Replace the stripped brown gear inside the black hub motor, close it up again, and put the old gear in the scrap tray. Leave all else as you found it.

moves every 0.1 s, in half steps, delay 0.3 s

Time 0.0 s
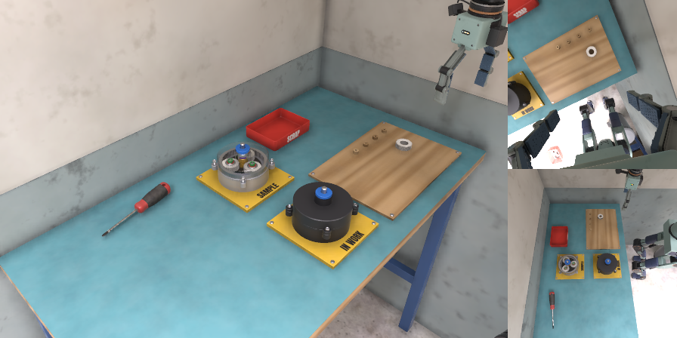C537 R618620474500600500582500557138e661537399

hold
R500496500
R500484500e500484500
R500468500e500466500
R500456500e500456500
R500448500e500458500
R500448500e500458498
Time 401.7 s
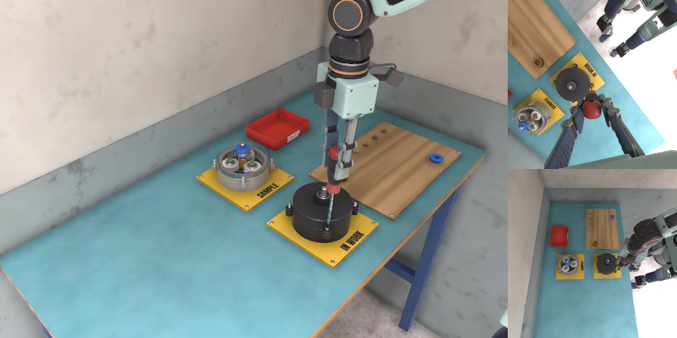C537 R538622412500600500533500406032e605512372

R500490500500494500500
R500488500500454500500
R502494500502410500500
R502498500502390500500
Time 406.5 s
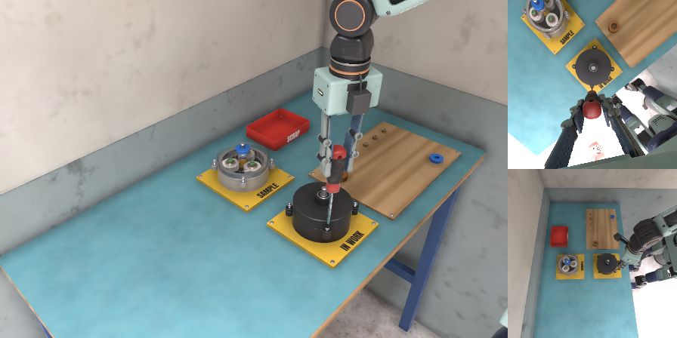C537 R538622412500600500599500513032e607512375

R498504498500618502500
R498504498500616502500
R498504500500606502500
R498504500500568502500
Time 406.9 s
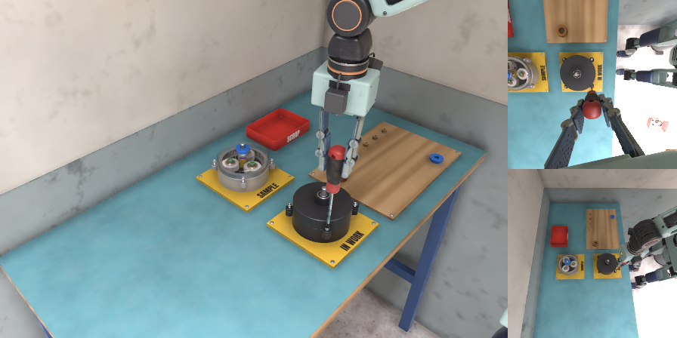C537 R538622411501600500575500433032e606512373

R498504500500524502500
hold
hold
R500496500
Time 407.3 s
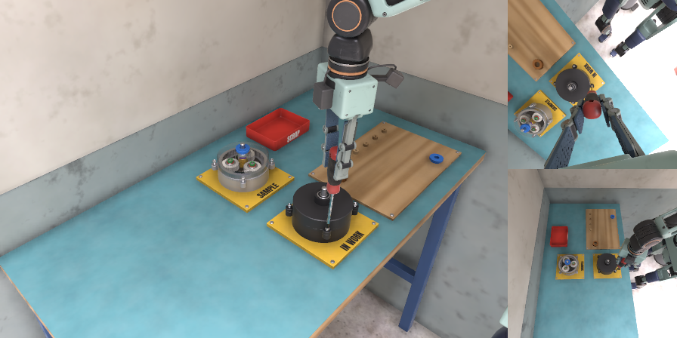C537 R538622411501600500533500406032e605512371

R500490500500492502500
R500488500500452502500
R500494502500410500500
R500498502500390500500
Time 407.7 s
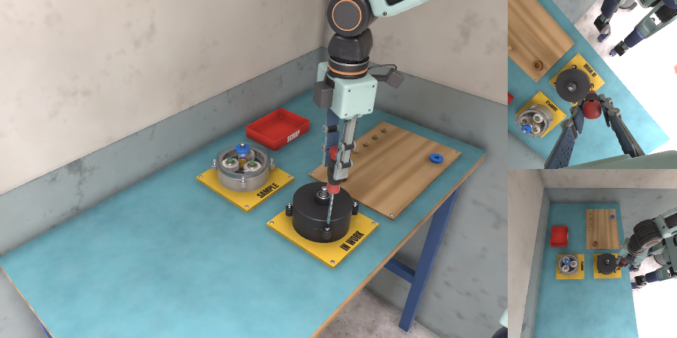C537 R538621411500600500535500406032e606512371

R500500500500386500500
R502500500502388500500
R502500502502386500500
R500500500500386500500
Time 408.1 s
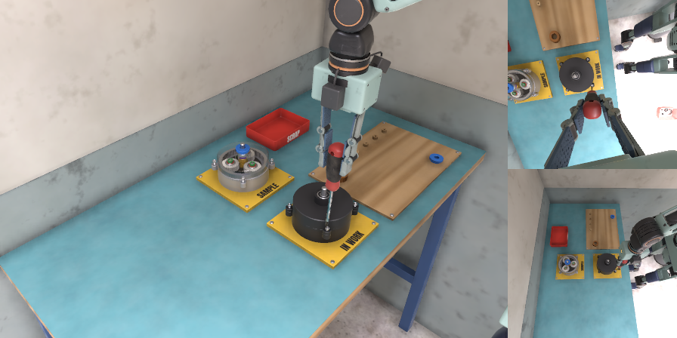C537 R538621412500600500589500455032e607512373

R500500500500384500500
R500500500500386500500
R500500502500386500500
R500500502502386500500
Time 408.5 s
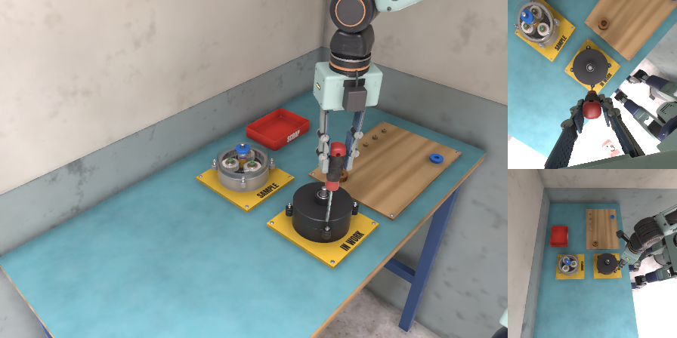C537 R538621412500600500592501538032e608512375

R500500500502388500500
R500498498502386500500
R500500500500386500500
R500500500500384498500
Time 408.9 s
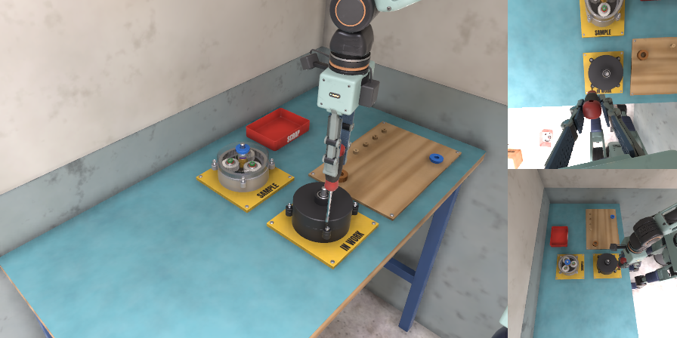C537 R538621412500600500532500595032e609512377

R500500500500386500500
R498500500502388500500e500500500
R500500500502384500500
R498498498500386500500
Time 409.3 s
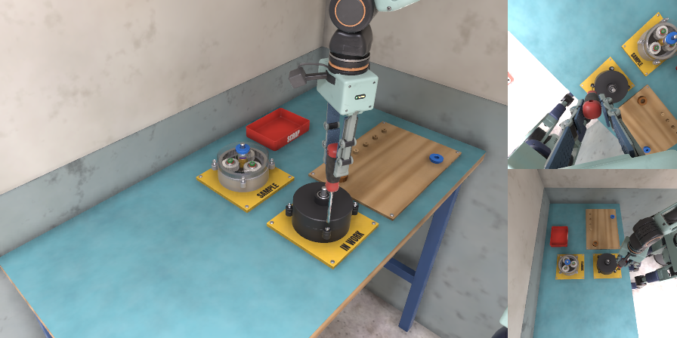C537 R538621412500600499450501587032e610512379

R500498500500386500500
R500500500500386500500
R500500500500394500500
R500500500500434500500
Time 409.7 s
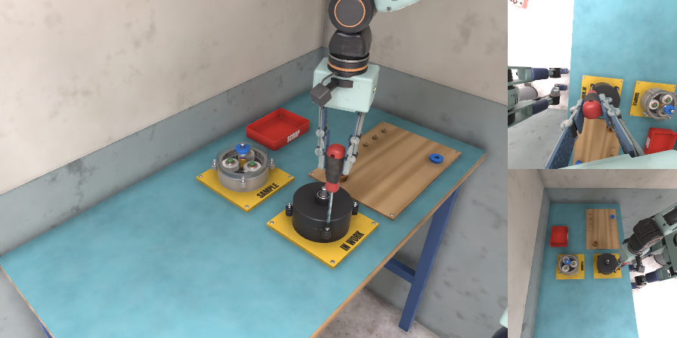C537 R538621412500600500402500518032e610512380

hold
R500502498
R500504500500500500500
R500508500
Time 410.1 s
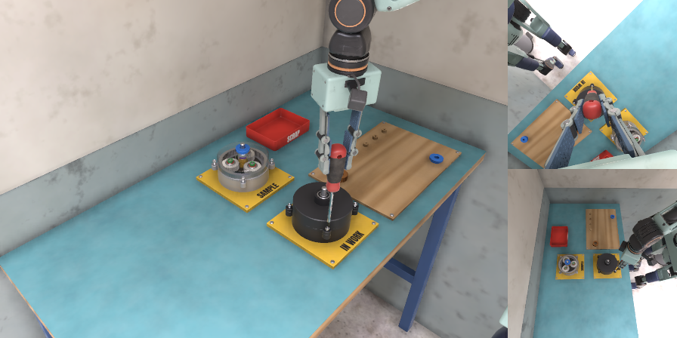C537 R538621412500600500405500468032e611512381

R500510500500506500500
R500508500500546500500
R500504500500590500500
R500504500498612500500
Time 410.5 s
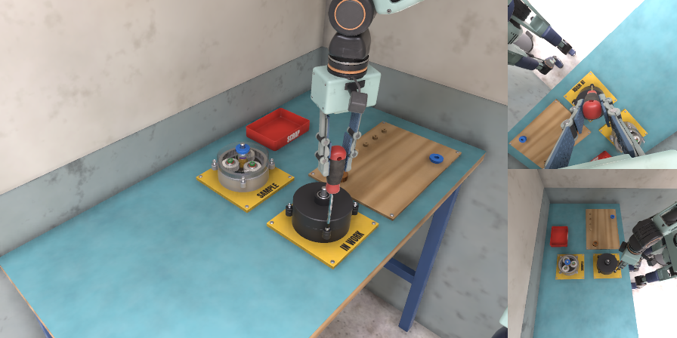C537 R537622412500600500405500470032e610512381

R500504500498616500500
R500504500498616500500
R500504498498616500500
R500504498498616502500
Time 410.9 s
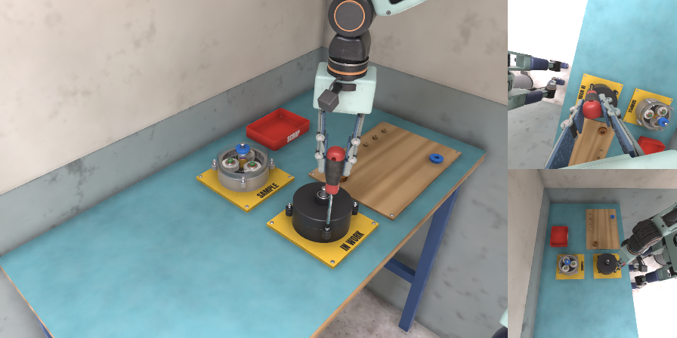C537 R538622412500600500409500542032e609512380

R500504498498614502500
R500504500498614500500
R500504500498616500500
R502504498498616500500
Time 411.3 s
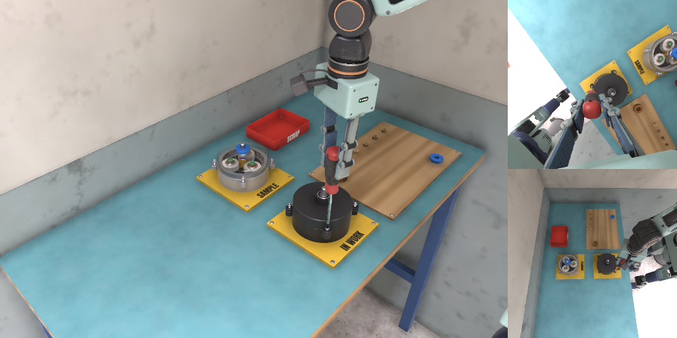C537 R538622412500600500472500596032e609512378

R502504498500616500500
R500504498498614500500
R500504498498616500500
R500504498498616502500
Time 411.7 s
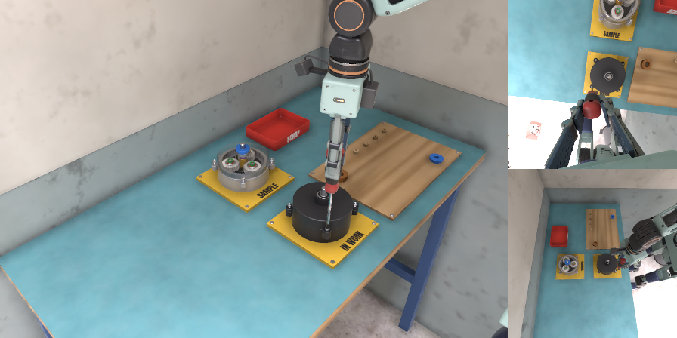C537 R538622412500600500554500584032e608512376

R500504498498618502500
R498504498498616502500e492502484
R498504498498616502500
R498504496500618502500
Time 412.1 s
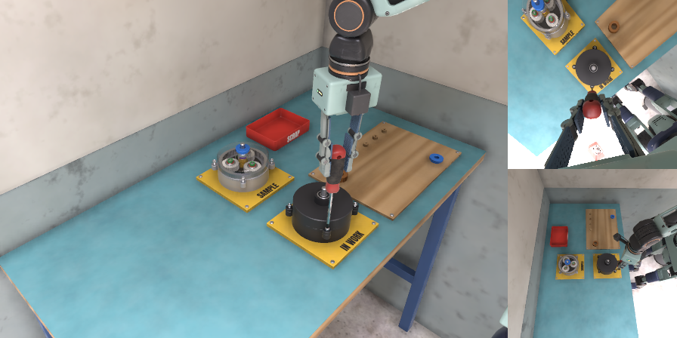C537 R538622412500600500599500514032e607512375

R498504498498618502500
R496504500498616502500
R496504498498606502500
R496504498500566502500
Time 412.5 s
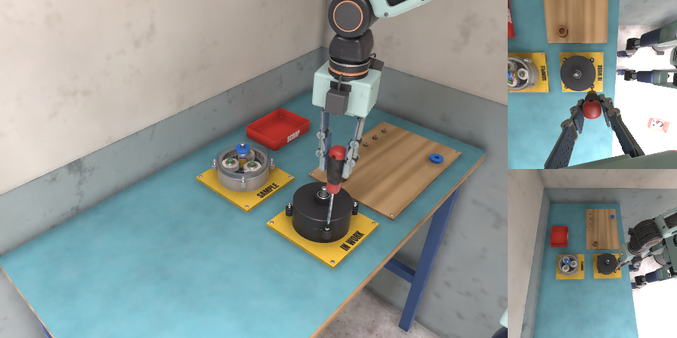C537 R538622412501600500575500434032e605512371

R498504498500528502500
R498504500
hold
hold
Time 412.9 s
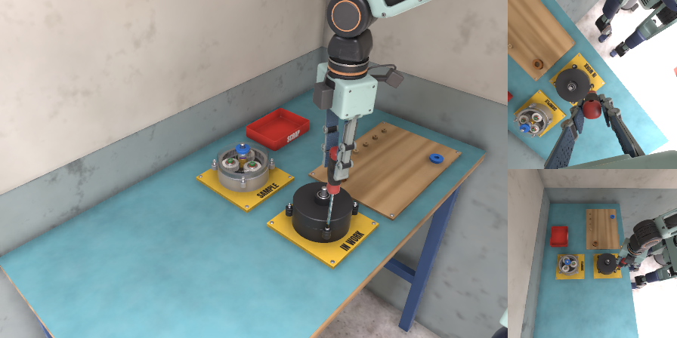C537 R538622411501600500533500406032e604513370

R498496500
R500490500500492502500
R500488500500452502500
R502494500500410500500
R500500502500392500500
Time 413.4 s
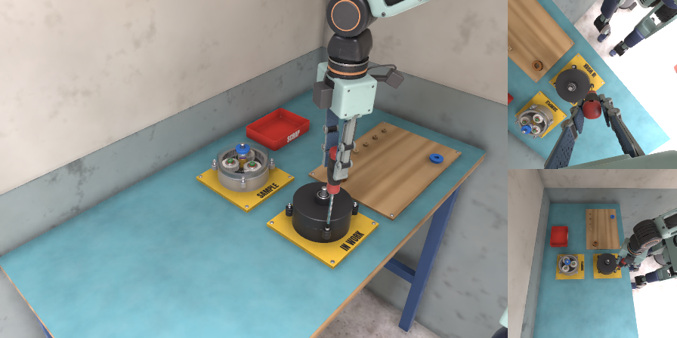C537 R537622412500600500535500406032e605512370

R500500502500388500500
R502498500500388500500
R500498500502386500500
R500500500502384500500
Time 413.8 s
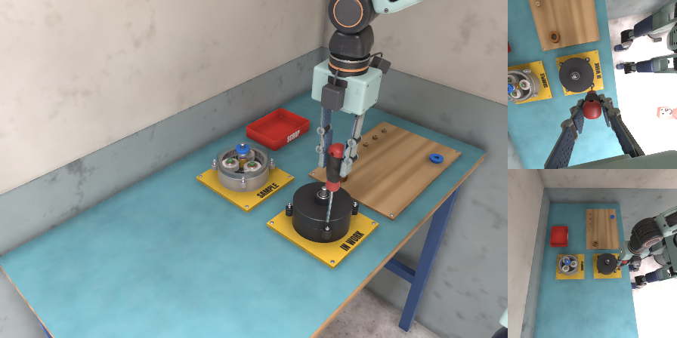C537 R538621412500600500589500455032e607512372

R500500502500384500500
R500500502500386500500
R500500500500386500500
R500500498500384500500
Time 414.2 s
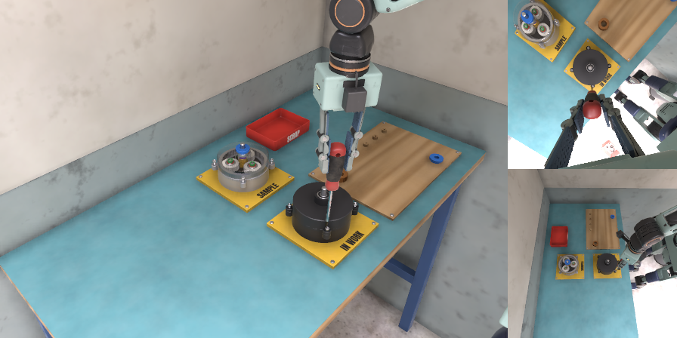C537 R538621412500600500593500538032e608512374

R500500500500384500500
R498500502502388500500
R498500500502388500500
R500500498502386500500
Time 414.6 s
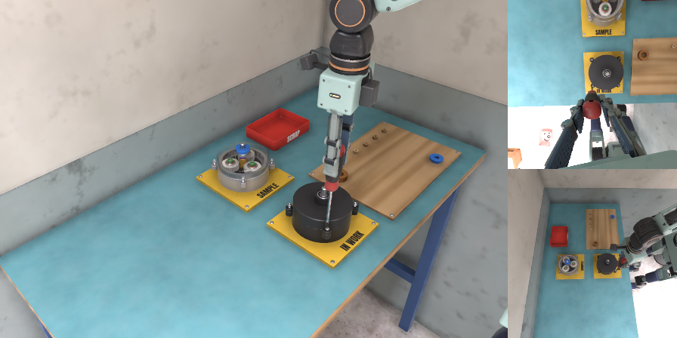C537 R538621412500600499531501595032e609512376

R500500500500384500500
R500500500500384500500
R500500500500388500500
R500498498502386500500
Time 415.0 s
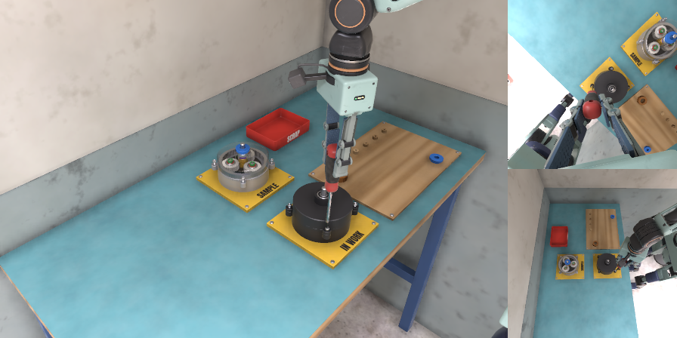C537 R538621412500600500449500586032e609512378

R500498498502388500500
R500500498500386500500
R500500500500392500500
R500500500500432500500
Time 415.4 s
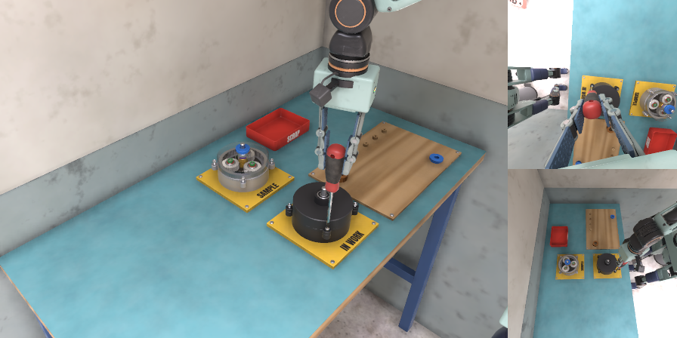C537 R538621412500600500402500519032e610512380

hold
R500502500
R500504500500500500500
R502508500
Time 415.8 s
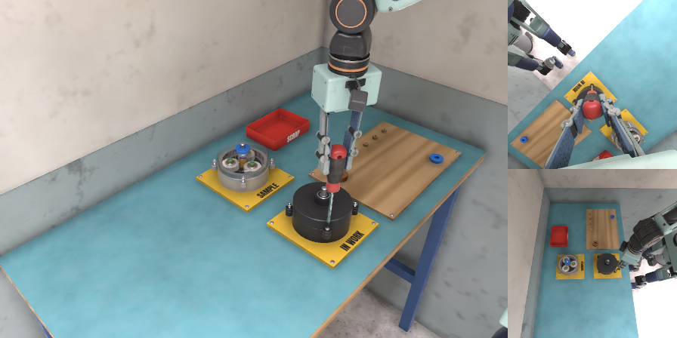C537 R538621411500600500405500468032e611512381

R500510500500508500500
R500508500500548500500
R500504500498590500500
R500504500498612500500
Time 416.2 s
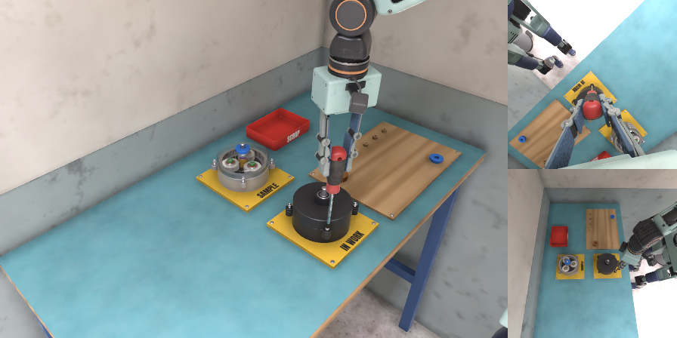C537 R538622412500600500405500470032e610512381

R500504500498614500500
R500504498498616500500
R500504500498616500500e492500486
R500504500498618500500
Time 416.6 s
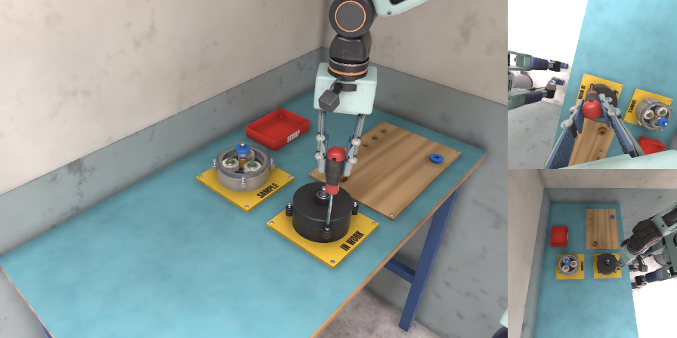C537 R538622412500600500409500542032e609512380

R498504498498618500500
R500504498498616500500
R500504498498614502500
R500504498498614502500
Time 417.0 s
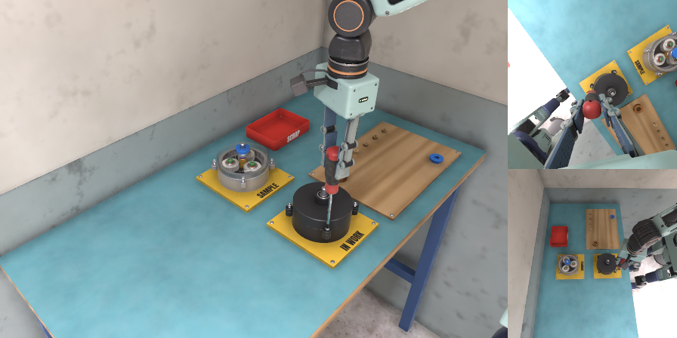C537 R538623412501600500473500596032e608512377

R500504498498616500500
R500504498498616500500
R500504498498616502500
R500504498498614502500
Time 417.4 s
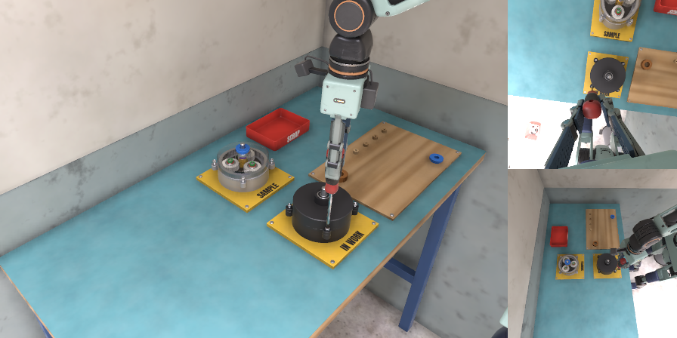C537 R538623412500600500555500584032e607512376

R498504498498616502500
R498504498498616500500
R498504498498616502500
R498504498498614502500
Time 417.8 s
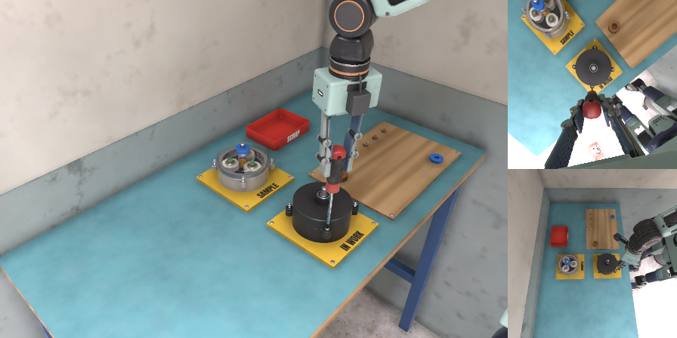C537 R538623412500600500599500513032e607512374

R498504498500616502500
R496504498500616502500e492502482
R496504498500608502500
R498504498500568502500
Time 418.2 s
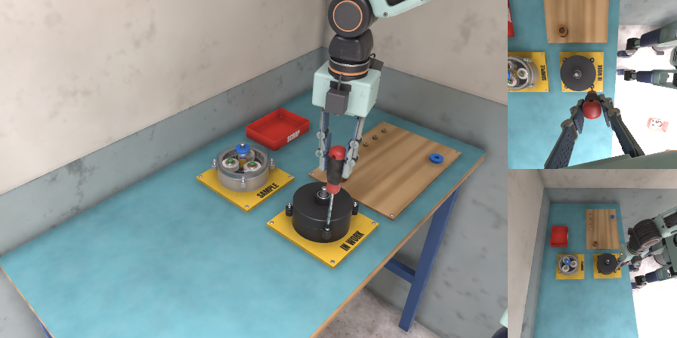C537 R538623412501600500575500434032e605512372

R498504500500524502500
hold
hold
R498496500
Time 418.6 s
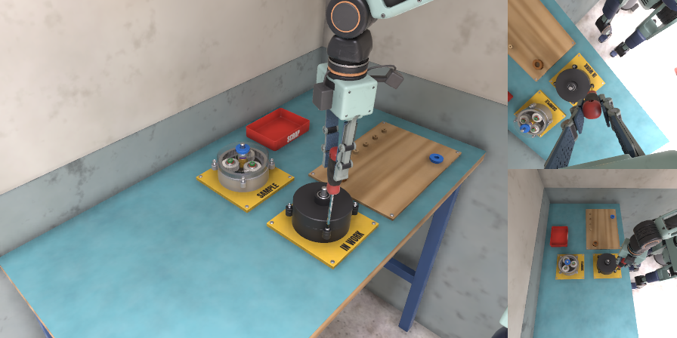C537 R538623411501600501533500406032e604513369

R498490500500494502500
R500488502500454502500
R502494502500410500500
R500500502500392500500
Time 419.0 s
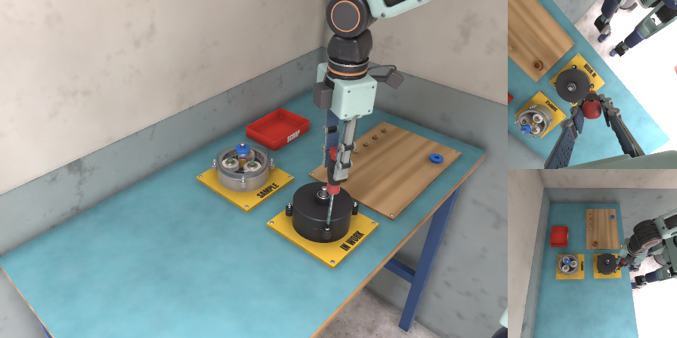C537 R537622411500600500535500406032e605513369

R500500500500386500500
R502498500500384500500
R500498500500386500500
R498500500500386500500
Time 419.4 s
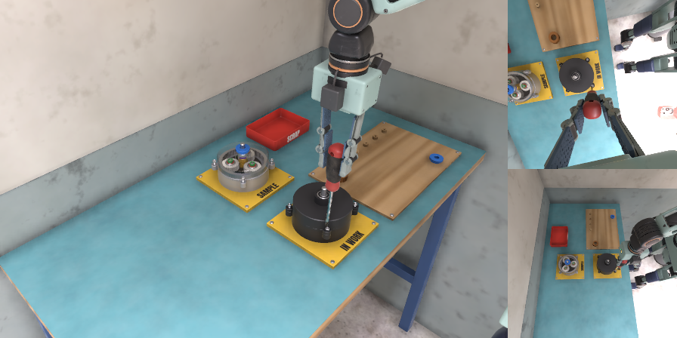C537 R538621412500600500589500455032e606512372

R500500502500384500500
R500500502502386500500
R500500500502386500500
R500500498500384500500
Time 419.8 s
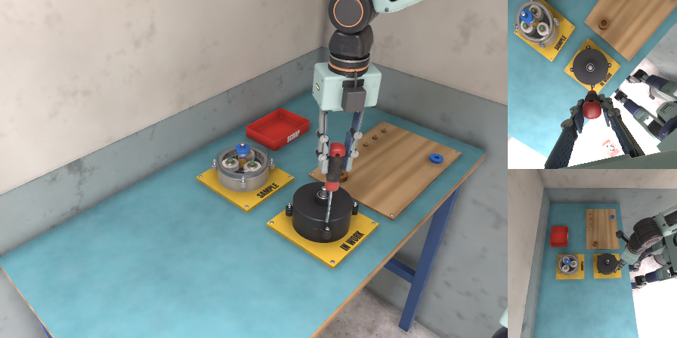C537 R538621412500600500593500538032e607512374

R500500500500386500500
R500498500500386500500
R498500500500386500500
R498500500502386500500
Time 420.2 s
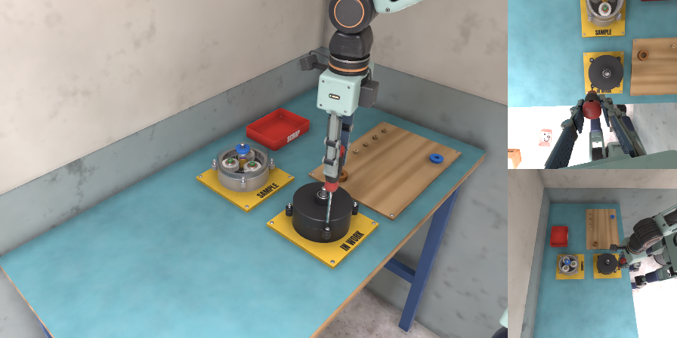C537 R538621412500600500532500595032e608512376

R500500500502386500500
R500498498500388500500
R500500498500386500500
R500500500500384500500
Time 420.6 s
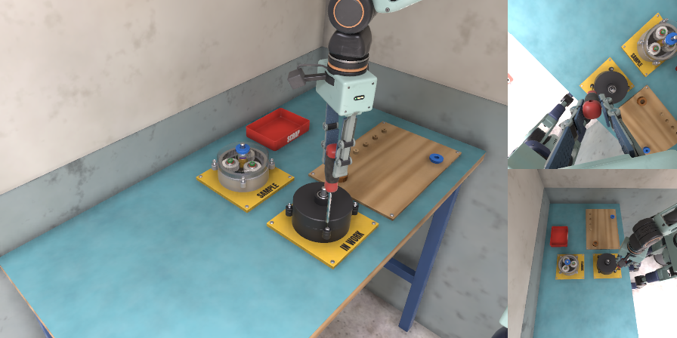C537 R537621412500600500450500586032e609512378

R502500498500384500500
R502500498500384500500
R500500498502394500500
R500500500502434500500
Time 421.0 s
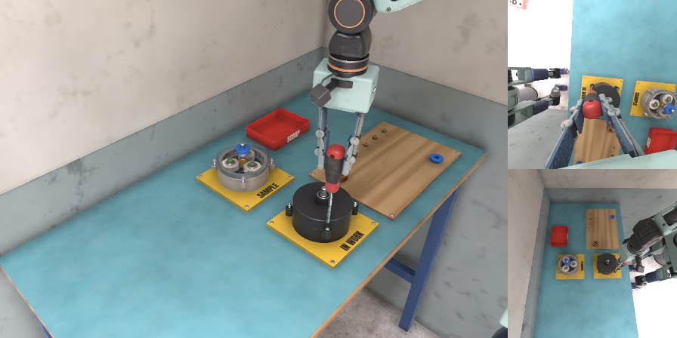C537 R538621412500600500402500518032e610512380

R500500500500476500500
hold
R500504500500500500500
R500508500
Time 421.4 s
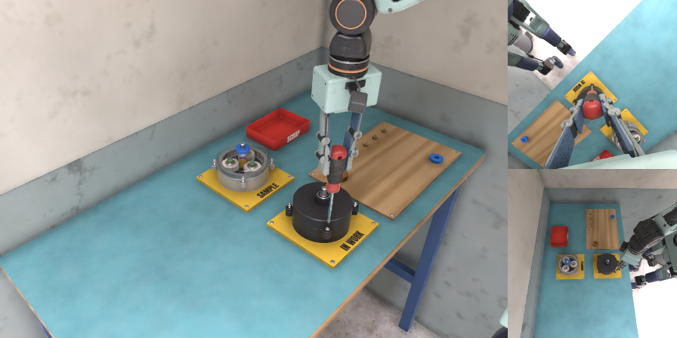C537 R538621411500600500405500468032e611512381

R500510500500508500500
R500508500500546500500
R500504500498590500500
R500504500498610500500e490500486
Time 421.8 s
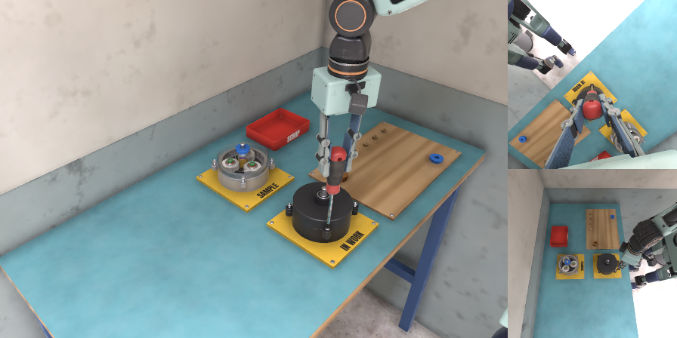C537 R538623412500600500405500470032e610512381

R500504500498616500500
R500504498500616500500
R500504498498616500500
R500504500498616502500
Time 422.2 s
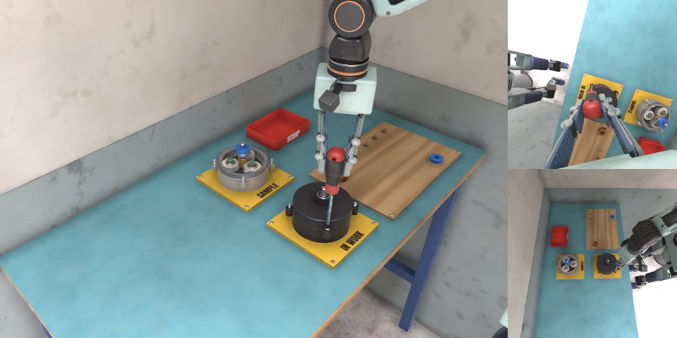C537 R538623412500600500409500542032e609512379

R498504500498614502500
R498504500498614500500
R498504500498614500500
R500504498500614502500
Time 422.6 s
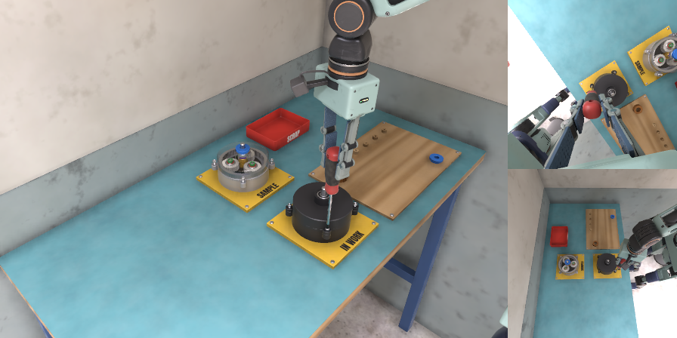C537 R538623412500600500472500596032e608512377

R500504498500616502500
R500504500498616502500
R500504500498614502500
R498504498498614502500
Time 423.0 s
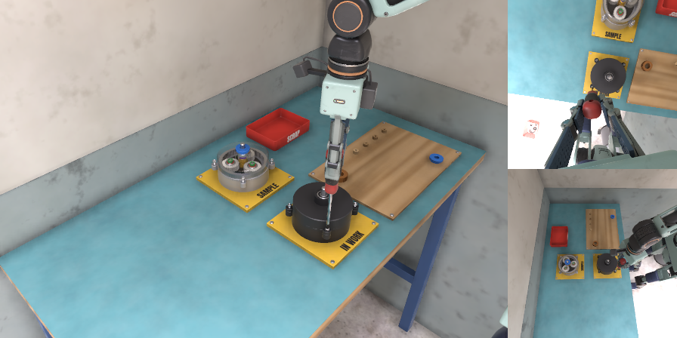C537 R538623412500600501553499585032e607512375

R500506496498608500500
R498506498498568500500
R500504498498524502500
hold
